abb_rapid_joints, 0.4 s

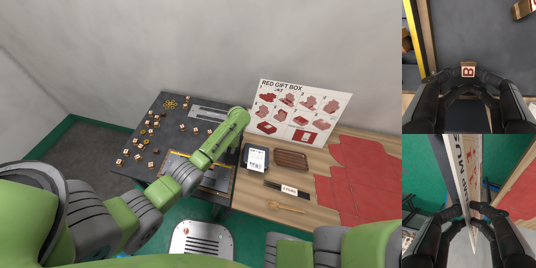R joints 101 -6 88 55 113 154 4, -17 -672 1117, -10 -36 -93, 98 14 -16, 0, tips 18 -7 145, 18 7 146, -18 7 146, -18 -6 146. L joints -32 17 41 42 44 -125 -111, 514 -80 853, -1 1 -100, 99 -14 -1, 19, tips 18 16 147, 18 -19 147, -18 -7 143, -18 6 143. Torso joints 722. Base. Head 8 55. Camera 103 6 1559, 57 8 -82, 14 -99 0
T_ROB_R: MoveAbsJ [100.9,-6.1,88.0,54.9,113.3,153.7,3.6], vmax, fine, tool0;
T_ROB_R: g_MoveTo 0.0;
T_ROB_R: Set_thumb [18.0,-6.7,145.5];
T_ROB_R: Set_index [18.4,7.1,145.9];
T_ROB_R: Set_middle [-18.4,7.4,145.9];
T_ROB_R: Set_ring [-18.4,-6.2,145.7];
T_ROB_L: MoveAbsJ [-32.5,16.7,40.9,42.2,43.9,-125.3,-111.4], vmax, fine, tool0;
T_ROB_L: g_MoveTo 18.9;
T_ROB_L: Set_thumb [18.2,15.6,147.2];
T_ROB_L: Set_index [18.4,-19.3,147.3];
T_ROB_L: Set_middle [-18.4,-7.0,143.4];
T_ROB_L: Set_ring [-18.4,5.8,143.4];
Set_torso [722.5];
Set_base [0.0,0.0,0.0];
Set_head [8.0,54.9];

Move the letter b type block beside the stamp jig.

T_ROB_R: MoveAbsJ [100.8,-6.2,88.4,54.9,112.9,153.7,3.5], vmax, fine, tool0;
T_ROB_R: g_MoveTo 0.5;
T_ROB_R: Set_thumb [17.7,16.3,131.5];
T_ROB_R: Set_index [19.4,-28.9,120.9];
T_ROB_R: Set_middle [-17.4,-27.7,123.0];
T_ROB_R: Set_ring [-17.4,31.8,115.7];
T_ROB_L: MoveAbsJ [-32.4,16.8,40.8,42.2,43.9,-125.2,-111.5], vmax, fine, tool0;
T_ROB_L: g_MoveTo 23.8;
T_ROB_L: Set_thumb [18.2,18.7,147.3];
T_ROB_L: Set_index [18.4,-22.2,147.5];
T_ROB_L: Set_middle [-18.4,-10.3,143.8];
T_ROB_L: Set_ring [-18.4,9.2,143.7];
